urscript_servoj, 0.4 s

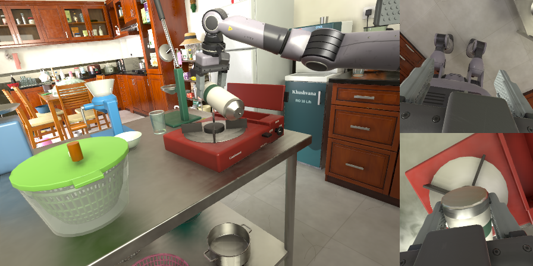R joints 91 49 -57 43 -126 100 -137, 557 -573 200, 17 -21 -96, -83 -56 -2, 65. L joints 139 4 -97 77 -42 97 -106, 342 -17 350, 0 0 -100, 0 -100 0, 94. Torso joints 303. Camera 483 171 338, 16 -92 -35, -99 -12 -11
servoj([1.5888, 0.8486, -1.0029, 0.7587, -2.1916, 1.7522, -2.3905]) # right
rq_move(79) # right
servoj([2.4238, 0.0690, -1.6995, 1.3507, -0.7263, 1.7015, -1.8569]) # left
rq_move(0) # left
set_torso([0.303])

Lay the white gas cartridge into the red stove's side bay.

servoj([1.6405, 0.9586, -1.1449, 0.7547, -2.3507, 1.6355, -2.7007]) # right
rq_move(105) # right
servoj([2.4242, 0.0701, -1.6994, 1.3527, -0.7263, 1.7009, -1.8562]) # left
